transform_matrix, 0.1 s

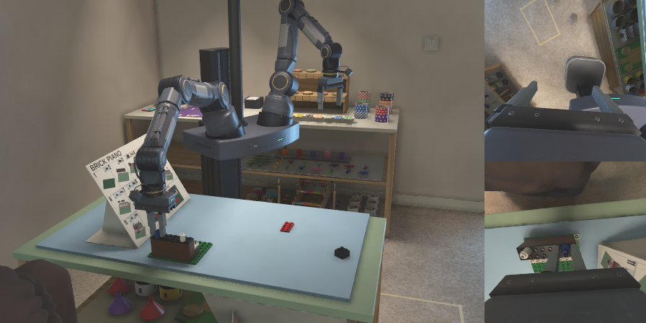R 421 -690 102, 1 0 -100, -87 -50 -1, 21. L 272 264 317, 0 0 -100, 0 -100 0, 110. Base. Camera 1549 -1301 719, -73 61 -31, 65 76 -3
right matrix: 0.501 -0.866 0.008 0.421 -0.866 -0.501 -0.001 -0.690 0.005 -0.007 -1.000 0.102; gripper: 0.021
left matrix: 1.000 0.000 -0.002 0.272 0.000 -1.000 0.000 0.264 -0.002 0.000 -1.000 0.317; gripper: 0.110
base: 0.000 0.000 0.000

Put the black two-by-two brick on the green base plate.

right matrix: 0.501 -0.866 0.008 0.421 -0.866 -0.501 -0.001 -0.690 0.004 -0.006 -1.000 0.112
